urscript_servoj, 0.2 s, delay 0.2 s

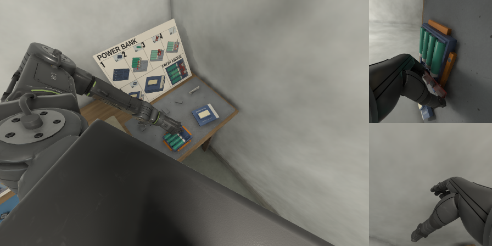R joints -23 141 60 124 -114 51 -7, 494 -47 637, 57 77 -27, 78 -62 -13, 81, tips 13 -10 103, 18 89 104, 3 90 105, -11 90 102, -24 88 86. L joints 65 64 -126 107 36 8 -48, 367 205 16, 64 -19 -75, 38 92 9, 37, tips 13 -5 106, 11 -70 108, 6 -38 53, -8 -36 47, -18 -35 43. Torso joints 868. Base. Head 28 63. Camera 108 30 666, 40 21 -89, 47 -88 0
servoj([-0.3930, 2.4567, 1.0417, 2.1640, -1.9912, 0.8905, -0.1181]) # right
rq_move(0) # right
set_thumb([0.013, -0.010, 0.103]) # right
set_index([0.018, 0.089, 0.104]) # right
set_middle([0.003, 0.090, 0.105]) # right
set_ring([-0.011, 0.090, 0.102]) # right
set_little([-0.024, 0.088, 0.086]) # right
servoj([1.1368, 1.1208, -2.1982, 1.8737, 0.6209, 0.1358, -0.8309]) # left
rq_move(139) # left
set_thumb([0.013, -0.005, 0.106]) # left
set_index([0.011, -0.070, 0.108]) # left
set_middle([0.006, -0.038, 0.053]) # left
set_ring([-0.008, -0.036, 0.047]) # left
set_little([-0.018, -0.035, 0.043]) # left
set_torso([0.868])
set_base([0.000, 0.000, 0.0000])
set_head([0.4868, 1.0984])

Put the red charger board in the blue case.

servoj([-0.3898, 2.4552, 1.0430, 2.1669, -1.9892, 0.8923, -0.1180]) # right
servoj([0.7230, 1.2206, -1.6001, 1.9888, 0.6093, -0.1136, -0.7610]) # left
rq_move(129) # left
set_thumb([0.013, -0.001, 0.106]) # left
set_index([0.010, -0.074, 0.107]) # left
set_ring([-0.008, -0.035, 0.047]) # left
set_base([0.000, 0.000, -0.0004])
